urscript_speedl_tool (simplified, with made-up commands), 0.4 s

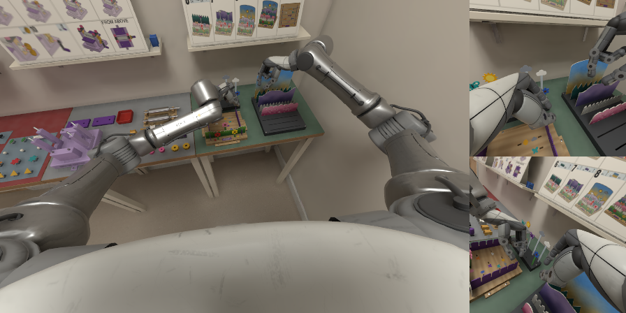R 121 433 613, -31 95 0, -66 -21 72, 4, tips 16 36 134, 17 65 135, 7 47 80, -11 43 71. L 11 507 594, 58 81 13, 15 5 -99, 3, tips 16 -37 135, 17 -65 135, 7 -47 80, -11 -43 71. Base. Camera 620, 0 86 50, 100 0 0

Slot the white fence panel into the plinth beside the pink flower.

right: speedl(in_tool([-0.060, 0.013, -0.031, 0.02, 0.11, -0.16]), a=5)
right: rq_move(246)
right: set_thumb([0.000, 0.000, 0.000])
right: set_index([0.000, 0.000, 0.000])
right: set_middle([0.000, 0.000, 0.000])
right: set_ring([0.000, 0.000, 0.000])
left: speedl(in_tool([0.139, -0.016, 0.154, 0.22, 0.05, -0.15]), a=5)
left: rq_move(247)
left: set_thumb([0.000, 0.000, 0.000])
left: set_index([0.000, 0.000, 0.000])
left: set_middle([0.000, 0.000, 0.000])
left: set_ring([0.000, 0.000, 0.000])
set_base([0.000, 0.000, 0.000])
